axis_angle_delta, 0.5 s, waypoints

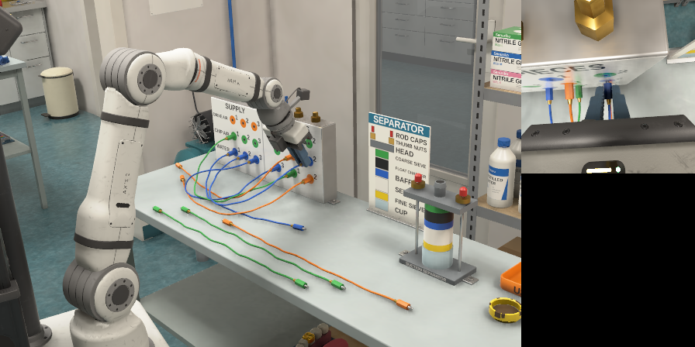R 621 205 113, 48 12 -87, 24 -97 0, 12. Base. Camera -159 -1192 722, 40 84 -37, 89 -45 -6

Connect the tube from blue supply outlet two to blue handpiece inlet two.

position: 1.1 0.2 -0.1; rotation: 0.32 -0.95 -0.01 1.8; gripper: 0.0
base: 0.0 0.0 0.0
